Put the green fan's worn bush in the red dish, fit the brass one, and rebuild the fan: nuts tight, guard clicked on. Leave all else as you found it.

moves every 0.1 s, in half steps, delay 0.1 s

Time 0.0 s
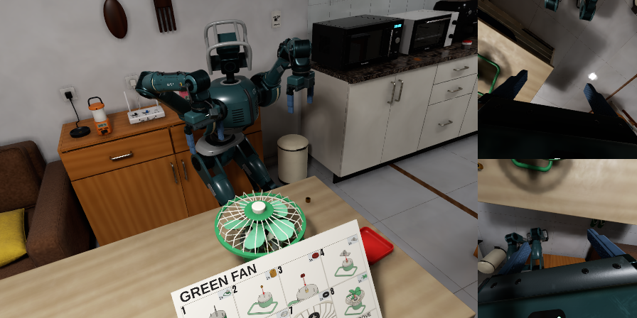C531 R461622478500600501428500431110e409582530 L548617534500600500572500570110e549579607

hold
R500496500 L500496500
R500488500e500488500 L500488500e500488500
R500474500e500474500 L500474500e500472500
R500462500e500462500 L500462500e500462500
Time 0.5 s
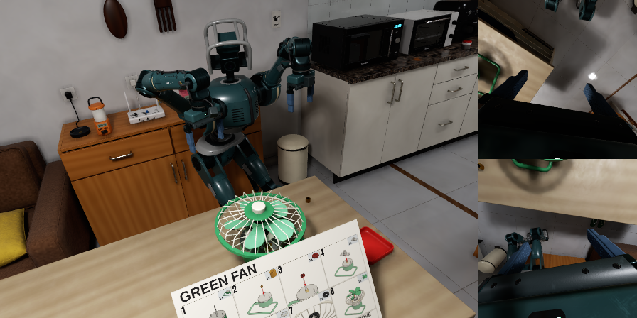C531 R461620478500600501428501431110e409581530 L548615534500600500572500570110e548579607

R500454500e502458501 L500454500e498460499
R500452500e502456501 L500452500e497460498
R500454500e502458501 L500452500e498460499
R500456500e500458500 L500456500e500460500
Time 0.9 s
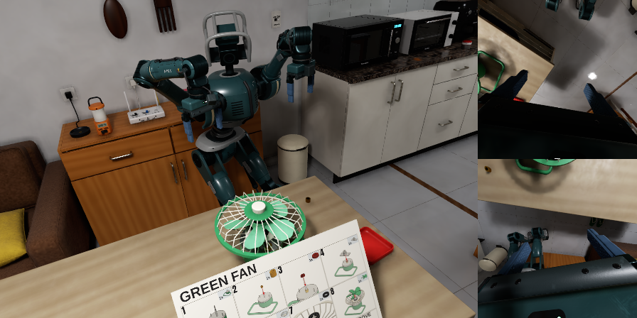C531 R461609478500600501428500431110e409570530 L548603534500600500572500570110e548568607

R500458500e500458500 L500460500e500458500
R500460500e500458500 L500460500e500458500
R500460500e500460500 L500458500e500458500
R500460500e500460500 L500460500e500460500
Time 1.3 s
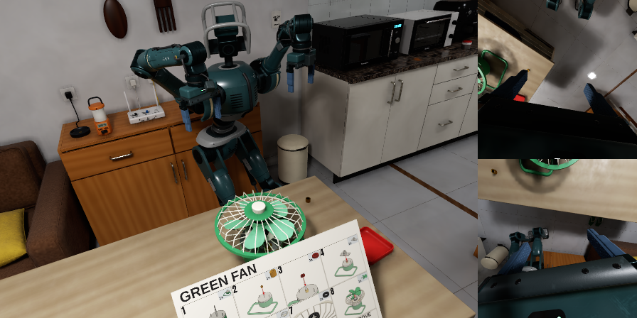C531 R461601478500600501428500431110e409563530 L548595534500600500572500570110e548561607

R500462500e498462499 L500464500e502460501
R500462500e500460500 L500462500e500460500
R500462500e500460500 L500460500e500460500
R500460500e500460500 L500460500e500460500
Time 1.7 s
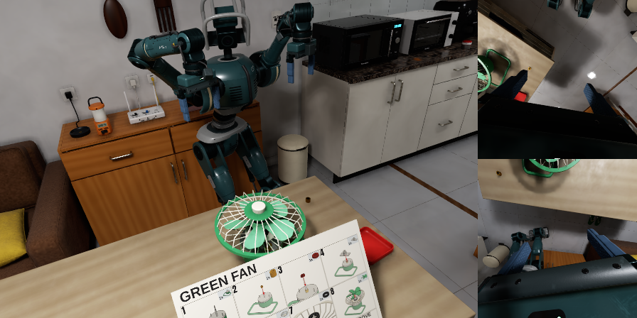C531 R461592478500600501428500431110e409554530 L548587534500600500572500570110e548552607

R500460500e500460500 L500462500e500460500
R500462500e500460500 L500462500e502460501
R500468500e497462498 L500468500e503458502
R500480500e494472498 L500480500e505466504
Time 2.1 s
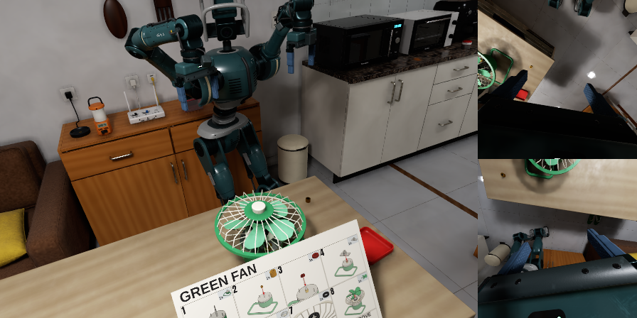C531 R461583478500600501428500431110e409543530 L548578534500600500572500570110e548541607

L500492500
hold
hold
hold
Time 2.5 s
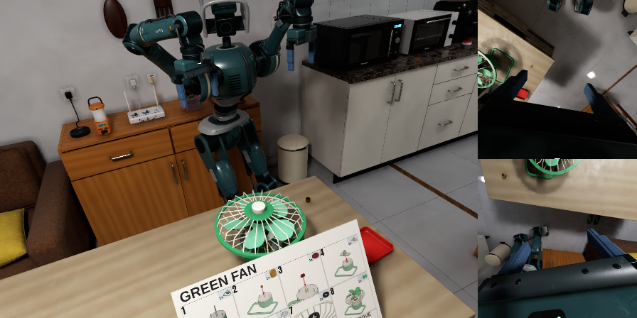C531 R461583478500600501428501431110e409542530 L548577534500600500572500570110e549539607

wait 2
R498498499
R491498498498502499500
R482500496498506496500
R475502493499508494500
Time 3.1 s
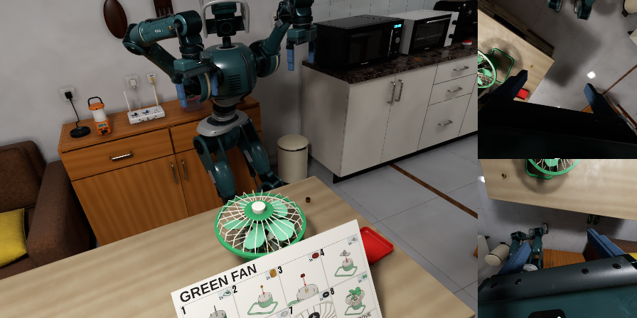C531 R461582478500600500428500431110e408542530 L548577534500600500572500570110e549539607

R469502491498510493500
R462504490497512490500
R458506492497514490500
R456512491499514489500
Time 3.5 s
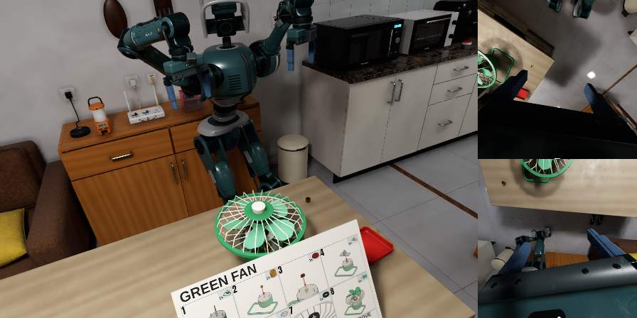C531 R453583476507600498422504438110e399547531 L548577534500600500572500570110e549539607

R456516488498514486500
R457522490498516486500
R463528489500514484500
R472534491501512483500e458560498
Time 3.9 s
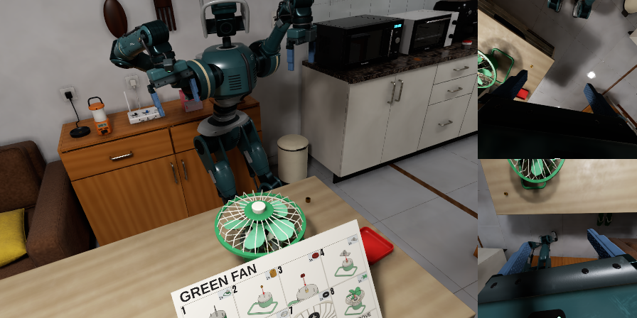C531 R445586474516599496417511446110e391554533 L548577534500600500572500570110e549539607

R482538491501512483500e462568493
R493540489501510483500e470568489
R507540491501506483500e479574481
R522540492501504483500e487576477
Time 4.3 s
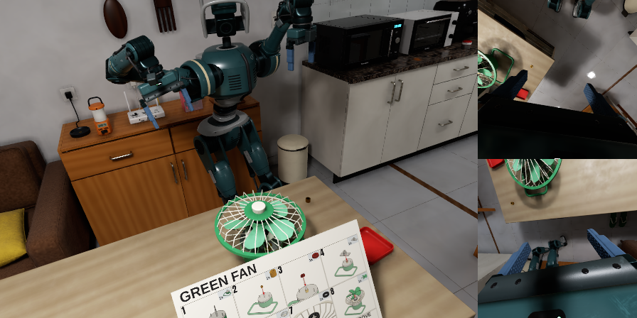C531 R441594472528596494415523453110e383568531 L548577534500600500572500570110e549539607

R538544494502502484500e499572472
R552550498508500486500e511574463
R569560506515496491500e526570454
R583568517518492496500e539564447
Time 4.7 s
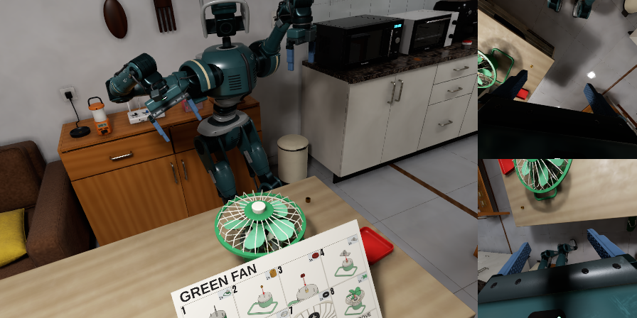C531 R449604471540592497417534455110e382585525 L548577534500600500572500570110e549539607

R595570528522488502500e553562445
R601558536518486506500e564546444 Le503492502
R603546540513484510500e569528447 Le502498501
R604532546506482515500e577516446
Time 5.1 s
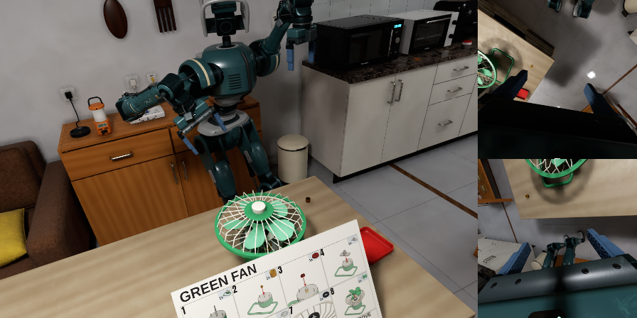C531 R468618477539591513421540454110e393597513 L548577534500600500572500570110e549538607

R597522548502482517500e581502452
R584514545496484518500e576492461
R572508544494484518500e571482467
R562504541491486518500e567476473
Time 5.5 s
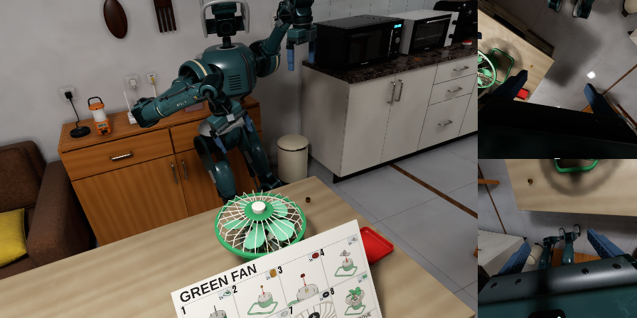C531 R489623487525595518423531444110e410599503 L548577534500600500572500570110e549539607

R553500536486488517500e563470481 Le502496501
R545498530485490516500e557470486
R536496526486492515500e547466491
R528494519487494513500e542468495
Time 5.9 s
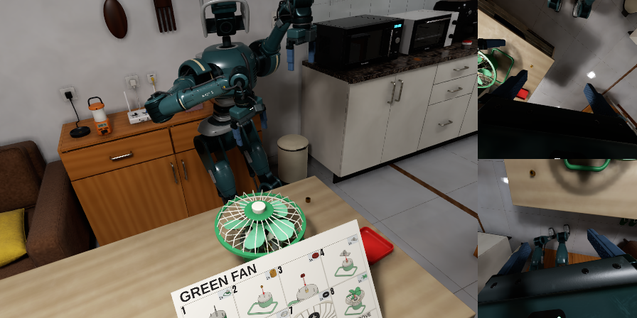C531 R501624495510599511426515435110e424593499 L548577534500600500572500570110e549539607

R520494516489494511500e532474497
R514496511491496508500e524480498
R509496507493498505500e516486500
R506498505495500503500
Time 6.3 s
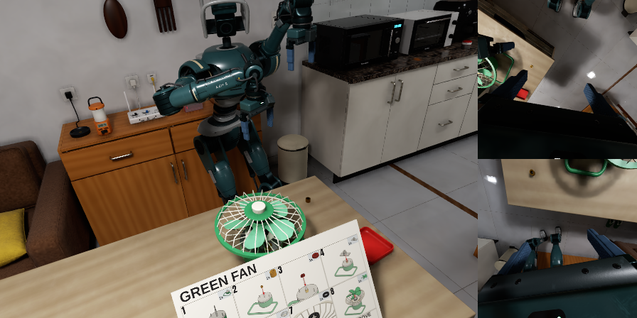C531 R506623498501600502428502431110e432587498 L548577534500600500572500570110e549539607

hold
hold
hold
hold
B501497499
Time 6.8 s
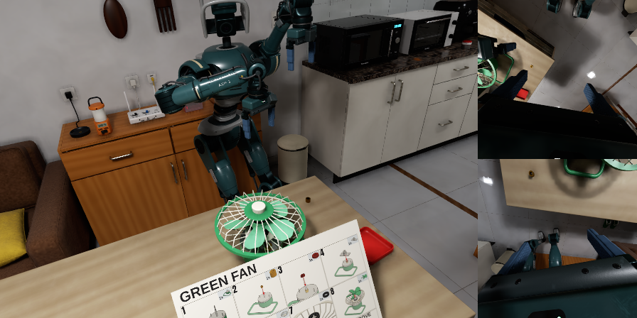C531 R507622499500600500428500431110e434586498 L548577534500600500572500570110e549539607

B503493498
B505489497
B507485496
B508481494
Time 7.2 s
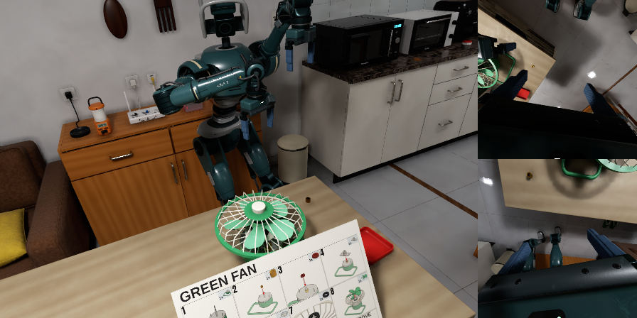C531 R505622496500600500427500431110e432586496 L547577531500600500572501569110e547539604

B509477493
B511474493
B512472492
B513469491
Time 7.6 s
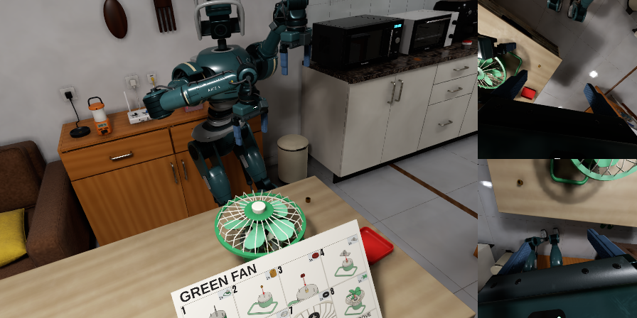C531 R497622484500600500426500433110e423586484 L540577519500600500574500568110e541539590

B514467490
B515465490
B516463490
B516462490
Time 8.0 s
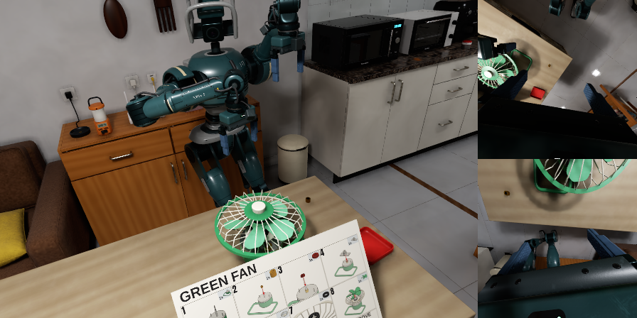C531 R488622471500600500424500435110e415586474 L531577504500600500575500566110e536539577

B516462489
B516462489
B516462489
B516463489
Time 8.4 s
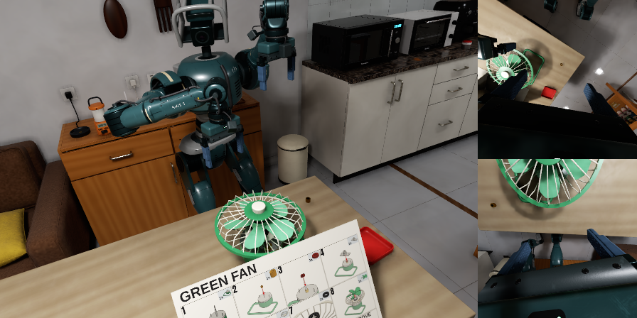C531 R476622454500600500422500438110e403586460 L520577486500600500578500563110e527539558

B515464489
B514466490
B514468491
B513470492
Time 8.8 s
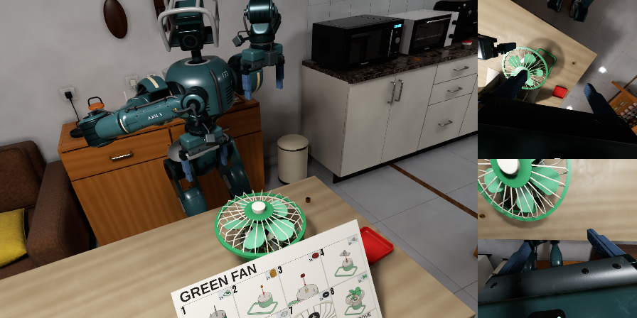C531 R462622437500600500420500440110e388586443 L508577467500600500580500560110e516539537

B512472492
B510476493
B509480494
B507483495
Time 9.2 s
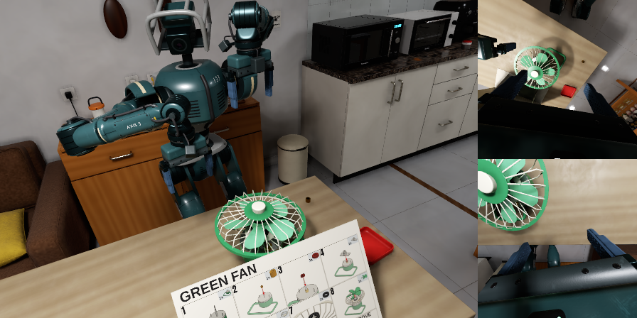C531 R453623425500600500418500442110e380586434 L499577454500600500581500558110e510539526

B506486496
B504490497
hold
B500499500
